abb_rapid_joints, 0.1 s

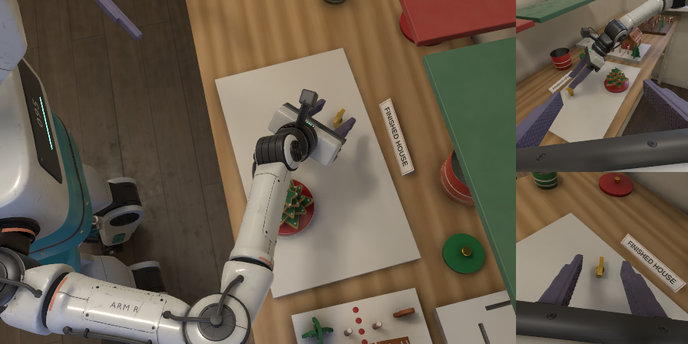R joints 93 35 -104 94 -119 37 42, 642 -55 954, 61 42 -67, 57 -82 0, 60. L joints 28 48 13 135 -79 82 -4, 388 152 1158, 42 -81 -40, -88 -47 4, 128. Torso joints 358. Base. Camera 370 -495 1964, 8 35 -93, 94 -33 -4
T_ROB_R: MoveAbsJ [92.8,35.1,-103.6,94.2,-118.9,36.6,42.1], vmax, fine, tool0;
T_ROB_R: g_MoveTo 60.4;
T_ROB_L: MoveAbsJ [27.5,48.2,12.5,134.6,-78.8,81.5,-4.5], vmax, fine, tool0;
T_ROB_L: g_MoveTo 128.0;
Set_torso [358.2];
Set_base [0.0,0.0,0.0];

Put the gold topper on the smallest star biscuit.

T_ROB_R: MoveAbsJ [92.1,34.7,-103.7,93.3,-119.2,36.1,41.9], vmax, fine, tool0;
T_ROB_R: g_MoveTo 20.4;
T_ROB_L: MoveAbsJ [27.5,48.1,12.5,134.5,-78.9,81.5,-4.5], vmax, fine, tool0;
